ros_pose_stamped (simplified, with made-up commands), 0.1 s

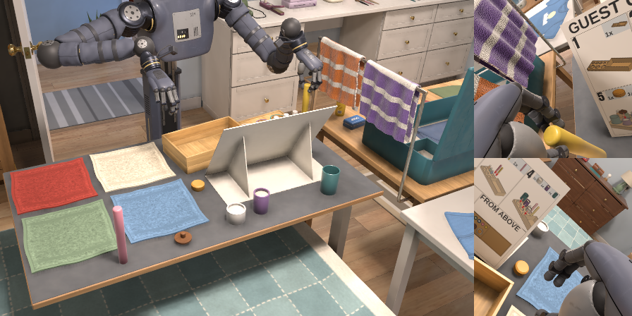R 441 -277 232, 14 0 -99, 99 -2 14, 36, tips 15 21 124, 24 72 126, 7 73 126, -10 40 66, -22 39 59. L 597 218 248, 1 0 -100, -97 -23 -1, 16, tips 15 -29 124, 24 -61 125, 5 -60 125, -10 -43 56, -22 -42 51. Base. Camera 1792 -1029 1004, -67 52 -53, 60 80 3
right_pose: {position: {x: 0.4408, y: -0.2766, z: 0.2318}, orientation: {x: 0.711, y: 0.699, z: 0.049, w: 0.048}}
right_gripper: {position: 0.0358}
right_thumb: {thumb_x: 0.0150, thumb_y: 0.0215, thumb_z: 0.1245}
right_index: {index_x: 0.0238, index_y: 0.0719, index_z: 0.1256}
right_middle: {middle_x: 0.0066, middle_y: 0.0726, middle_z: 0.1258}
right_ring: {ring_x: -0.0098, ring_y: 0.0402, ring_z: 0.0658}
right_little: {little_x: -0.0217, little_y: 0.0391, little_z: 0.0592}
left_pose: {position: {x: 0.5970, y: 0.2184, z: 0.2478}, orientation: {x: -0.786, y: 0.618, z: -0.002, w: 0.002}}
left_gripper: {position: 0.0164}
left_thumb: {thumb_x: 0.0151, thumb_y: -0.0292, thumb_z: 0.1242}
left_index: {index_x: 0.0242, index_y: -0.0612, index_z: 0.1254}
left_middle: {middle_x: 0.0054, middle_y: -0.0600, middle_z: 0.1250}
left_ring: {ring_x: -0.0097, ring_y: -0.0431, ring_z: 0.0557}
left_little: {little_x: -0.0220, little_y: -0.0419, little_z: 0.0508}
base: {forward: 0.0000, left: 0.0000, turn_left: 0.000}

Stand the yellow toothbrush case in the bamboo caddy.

right_pose: {position: {x: 0.4409, y: -0.2768, z: 0.2317}, orientation: {x: 0.711, y: 0.699, z: 0.050, w: 0.048}}
right_thumb: {thumb_x: 0.0148, thumb_y: 0.0211, thumb_z: 0.1245}
right_index: {index_x: 0.0238, index_y: 0.0725, index_z: 0.1256}
right_middle: {middle_x: 0.0066, middle_y: 0.0721, middle_z: 0.1257}
right_ring: {ring_x: -0.0099, ring_y: 0.0402, ring_z: 0.0660}
right_little: {little_x: -0.0216, little_y: 0.0390, little_z: 0.0592}
left_pose: {position: {x: 0.5834, y: 0.1876, z: 0.2476}, orientation: {x: -0.764, y: 0.646, z: 0.002, w: 0.003}}
left_gripper: {position: 0.0016}
left_thumb: {thumb_x: 0.0171, thumb_y: -0.0462, thumb_z: 0.1192}
left_index: {index_x: 0.0222, index_y: -0.0532, index_z: 0.1224}
left_middle: {middle_x: 0.0054, middle_y: -0.0530, middle_z: 0.1220}
left_ring: {ring_x: -0.0107, ring_y: -0.0431, ring_z: 0.0557}
left_little: {little_x: -0.0214, little_y: -0.0411, little_z: 0.0517}
